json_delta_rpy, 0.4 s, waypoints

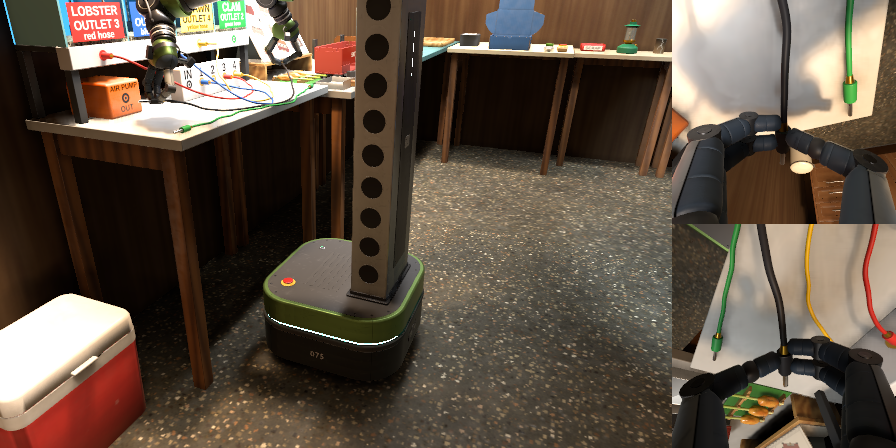R 341 -222 890, 21 -8 -97, 77 63 12, 7, tips 0 -12 127, 12 11 131, -12 13 131. L 366 376 861, 11 23 -97, -90 43 0, 5, tips 0 10 125, 12 -11 131, -12 -13 131. Base. Camera -531 1355 1108, 35 -84 -42, -92 -39 1

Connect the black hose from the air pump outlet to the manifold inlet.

{"right": {"position": {"x": 31.2, "y": 102.8, "z": 25.2}, "rotation": {"roll": 0.7, "pitch": -1.0, "yaw": 29.0}, "grip": 0.00, "thumb": {"thumb_x": 0.0, "thumb_y": 2.0, "thumb_z": 0.1}, "index": {"index_x": 0.0, "index_y": -4.0, "index_z": -1.9}, "middle": {"middle_x": 0.0, "middle_y": -5.2, "middle_z": -2.0}}, "left": {"position": {"x": 34.3, "y": -0.4, "z": -3.4}, "rotation": {"roll": 3.4, "pitch": 7.0, "yaw": -29.4}, "grip": 0.00, "thumb": {"thumb_x": 0.0, "thumb_y": -18.7, "thumb_z": -13.9}, "index": {"index_x": 0.0, "index_y": 19.8, "index_z": -13.0}, "middle": {"middle_x": 0.0, "middle_y": 21.0, "middle_z": -14.0}}}
